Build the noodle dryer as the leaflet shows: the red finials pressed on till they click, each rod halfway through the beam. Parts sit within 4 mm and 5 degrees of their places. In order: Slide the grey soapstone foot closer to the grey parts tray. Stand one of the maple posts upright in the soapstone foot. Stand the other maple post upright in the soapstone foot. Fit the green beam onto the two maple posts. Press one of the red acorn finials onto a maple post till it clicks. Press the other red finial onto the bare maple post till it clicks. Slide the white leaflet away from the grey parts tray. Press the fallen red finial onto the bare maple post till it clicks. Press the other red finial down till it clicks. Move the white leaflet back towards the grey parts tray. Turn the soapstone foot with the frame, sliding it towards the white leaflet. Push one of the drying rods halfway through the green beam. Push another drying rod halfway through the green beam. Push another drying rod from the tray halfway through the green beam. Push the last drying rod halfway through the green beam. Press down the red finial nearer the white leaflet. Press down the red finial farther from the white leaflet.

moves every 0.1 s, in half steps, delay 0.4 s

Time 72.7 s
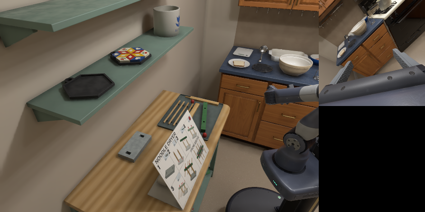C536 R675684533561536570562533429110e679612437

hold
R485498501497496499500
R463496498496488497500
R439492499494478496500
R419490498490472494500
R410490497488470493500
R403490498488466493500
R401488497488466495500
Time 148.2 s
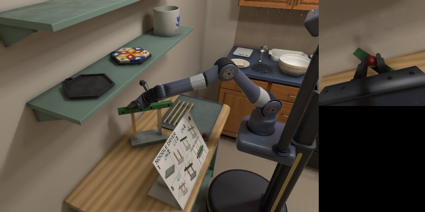C536 R453685509426556536544501590025e576626499

hold
R504496502
R509484499
R517468497
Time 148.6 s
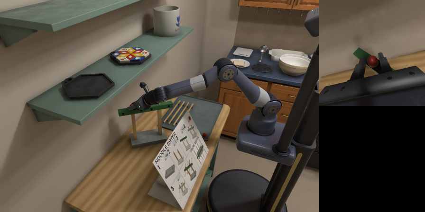C536 R453687509425556537544500590041e576627498

R532462495499502498500
R546464495
R567478499499504498500
R585490504499506498500
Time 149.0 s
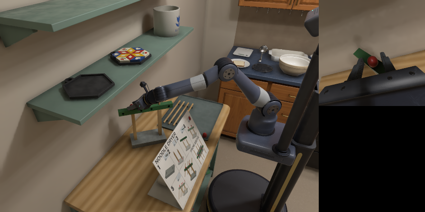C536 R454684509425556537544500590046e578625498

R596500507498508497500
R601504508498508497491
R606502508498508497500
R607500510498508497500
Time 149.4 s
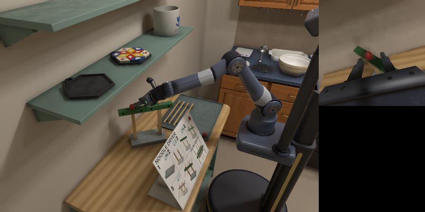C536 R468679509427557538547501588046e588614498

R604498509498508497500
R606496508498508497500
R604494509498508497500
R607496510498510497500
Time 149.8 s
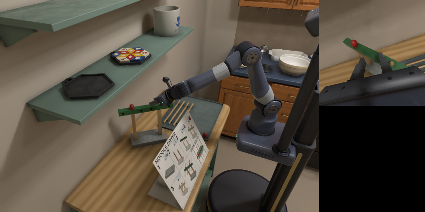C536 R487680510430559541551501586037e599607499

R607500510498510497500
R607502510498508497500
R605508511497508495500
R602516510497508495500
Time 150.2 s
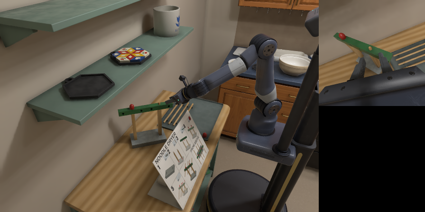C536 R509679512434560544556501583037e616599501

R600528509498508497500
R592538509498510497500
R583552510498510497500
R576564510498508497500
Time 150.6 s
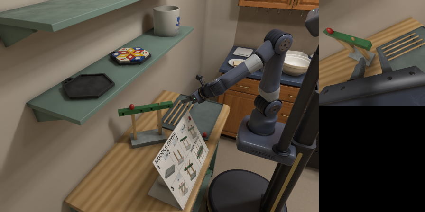C536 R535681514438563547561501579037e637594505

R565574510498508497500
R552580508498508497500
R540584508498506497500
R530584507498504497500
